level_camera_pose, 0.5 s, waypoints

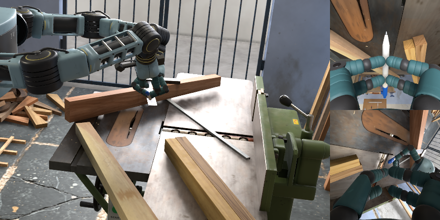R -11 589 1575, 5 82 57, -29 -53 80, 0, tips 1 0 132, 19 13 106, -19 13 106, -19 -13 106. L -3 681 1675, -6 85 -53, 99 0 -11, 0, tips 19 9 107, 19 -7 107, -19 -8 107, -19 9 107. Camera 818, 3 39 92, 100 -8 0
R497647644505582557471447580000t500500500i500500500m500500500r500500500 L499670669494585447599500489000t500500500i500500500m500500500r500500500

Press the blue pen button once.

R497649646506582557470447579000 L499670669494582443599500489000t500490491i500517483m500516484r500483484
